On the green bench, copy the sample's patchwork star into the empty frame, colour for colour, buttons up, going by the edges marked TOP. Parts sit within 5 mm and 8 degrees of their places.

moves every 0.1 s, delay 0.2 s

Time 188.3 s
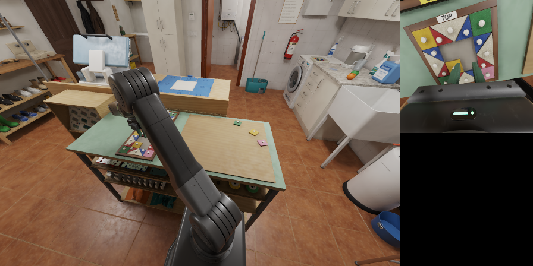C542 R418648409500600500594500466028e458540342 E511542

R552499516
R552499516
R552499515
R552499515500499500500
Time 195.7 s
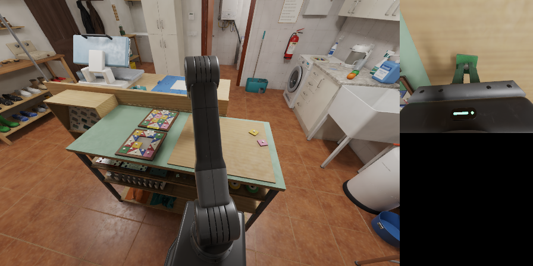C542 R500648433500600500599500483012e497536357 E511542

R450499481500497500500
R450499480500497501500
R450499480500497501500
R451499480
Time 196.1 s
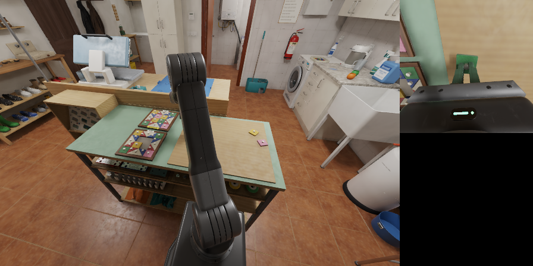C542 R480648426501600500599500487012e489534352 E511542

R450499481500498500500
R450499481500497500500
R450499480500497501500
R451499480500497501500
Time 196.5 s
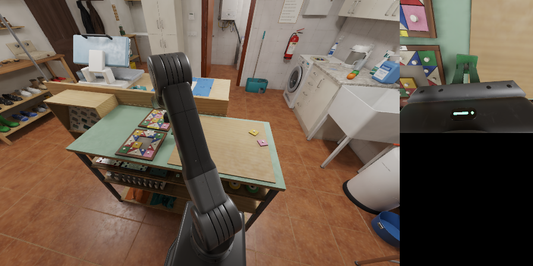C542 R458648418501600500600499491012e478533347 E511542

R451499480500497501500
R450499480499497500500
R450500481499497500500
R451503481
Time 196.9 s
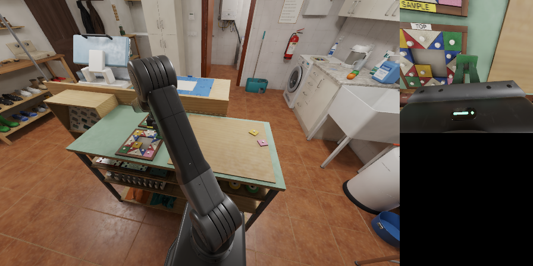C542 R432648409500600500600500496012e465535341 E511542

R455506482500499501500
R469513486
R483517492
R494512497
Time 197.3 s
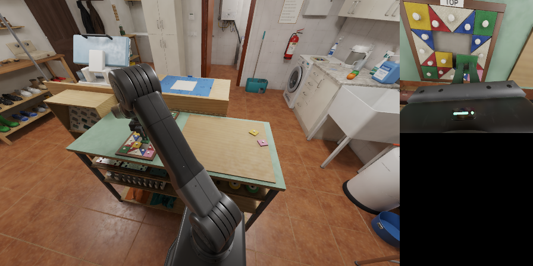C542 R415651402500600500600500498012e457538339 E511542

hold
R501499499
hold
hold
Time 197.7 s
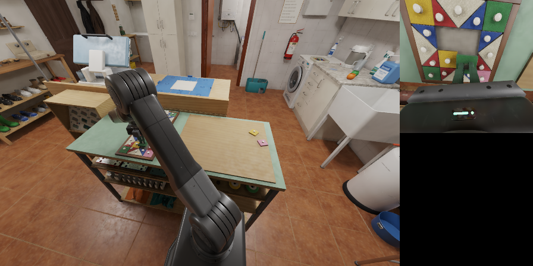C542 R412655401500600500600500498012e454541339 E511542

hold
hold
R502499499
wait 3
R501504499501499500500
R502509499
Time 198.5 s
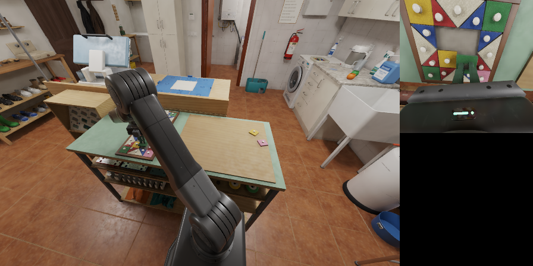C542 R412655401500600500600500498012e454541339 E511542

R502511499
R501510499
R501508499
R501505499
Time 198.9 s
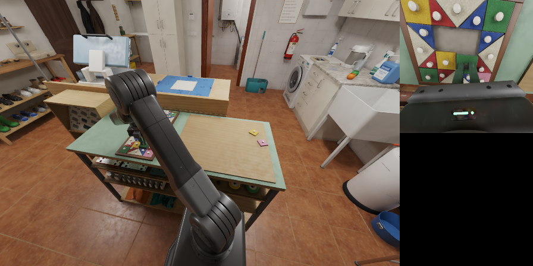C542 R412658401500600500600500499012e453542340 E511542

R501503499
R501502499
hold
hold
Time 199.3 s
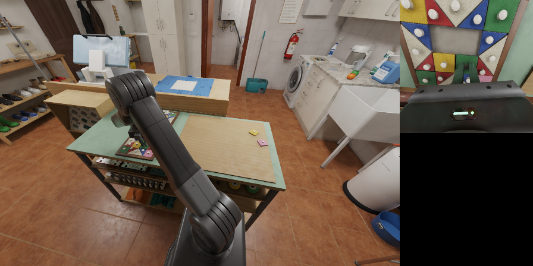C542 R413662401500600500600500499012e452544341 E511542

R501500499500500500516
hold
hold
hold
hold
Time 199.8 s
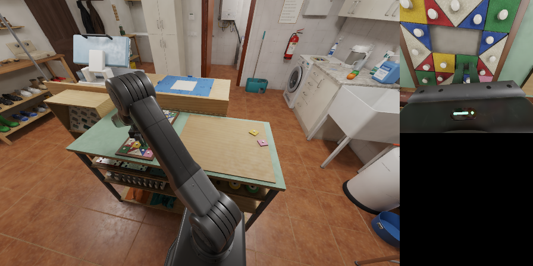C542 R413662401500600500600500499013e452544341 E511542

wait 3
R501487499
R504475499
R518469500
R533470500
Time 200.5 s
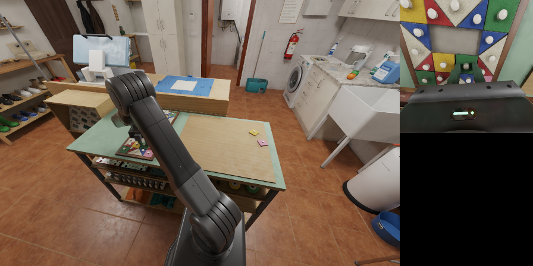C542 R413660401500600500600500499028e453543340 E511542

R544480501
R550491501
R553498501
R554499501
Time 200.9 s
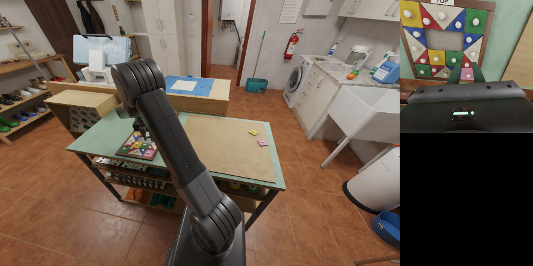C542 R428648401500600500600500499028e465532337 E511542

R553499501
R553499501
R554499501
R554499501
